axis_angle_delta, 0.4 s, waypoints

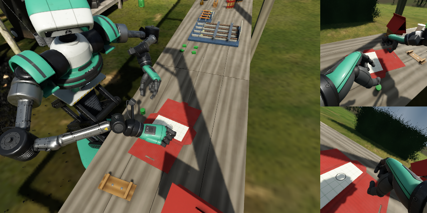R 632 -97 891, 21 32 -92, 90 30 31, 16, tips 17 25 107, 17 68 107, 6 44 74, -10 40 66, -21 40 59. L 459 37 951, 2 -63 -78, -100 -2 -1, 24, tips 15 -18 124, 16 -71 125, 6 -44 74, -10 -40 66, -21 -39 59. Base. Camera 840 -454 1537, -36 57 -74, 86 51 -3

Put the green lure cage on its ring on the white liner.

right position: 1.1 -2.6 -0.3; rotation: 0.52 0.36 -0.77 18.5; gripper: 1.5; thumb: 0.1 0.1 0.0; index: 0.1 -0.3 0.0; middle: 0.0 0.0 0.0; ring: -0.1 0.0 0.0; little: 0.0 -0.1 0.0
left position: -1.8 0.6 -5.5; rotation: 0.71 0.01 -0.71 11.5; gripper: 2.9; thumb: 0.0 0.2 0.0; index: -0.1 -0.6 0.1; ring: 0.0 0.0 0.1; little: 0.0 0.0 0.0
base: 0.0 0.0 0.0
